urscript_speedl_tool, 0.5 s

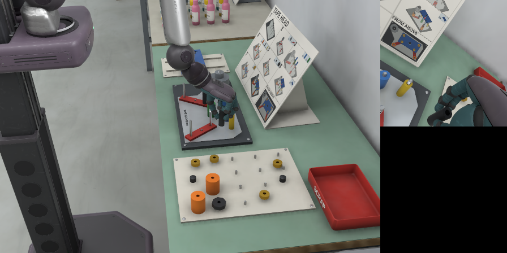R 69 731 1099, 0 100 -1, 100 0 3, 9, tips 15 34 124, 24 59 125, 6 58 125, -10 41 57, -21 40 52. Base. Camera 845, -2 57 82, 100 3 0

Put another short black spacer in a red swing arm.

speedl(in_tool([0.134, -0.035, -0.021, 0.00, 0.00, -0.46]), a=5)
rq_move(255)
set_thumb([0.000, 0.000, 0.000])
set_index([0.000, 0.000, 0.000])
set_middle([0.000, 0.000, 0.000])
set_ring([0.001, 0.005, -0.002])
set_little([-0.001, 0.002, -0.002])
set_base([0.000, 0.000, 0.000])
